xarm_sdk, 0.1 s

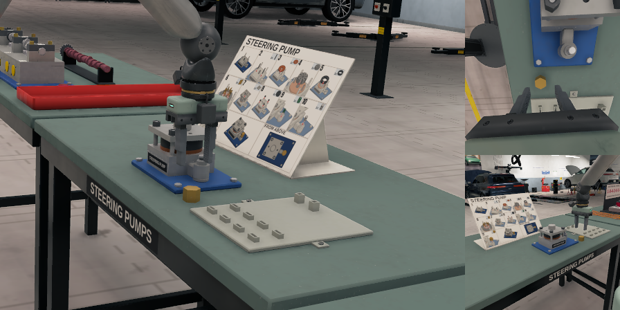R 500 -135 78, 1 0 -100, 100 4 1, 50. Base. Camera -182 -1392 460, 50 83 -25, 86 -50 7
arm.set_servo_cartesian([500.3, -135.2, 77.7, 179.3, 0.3, 92.4])
arm.set_gripper_position(386)
base.move(0.0, 0.0, 0.0)

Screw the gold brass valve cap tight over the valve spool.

arm.set_servo_cartesian([496.1, -140.5, 49.1, 179.9, -0.1, 91.1])
base.move(0.0, 0.1, 0.0)
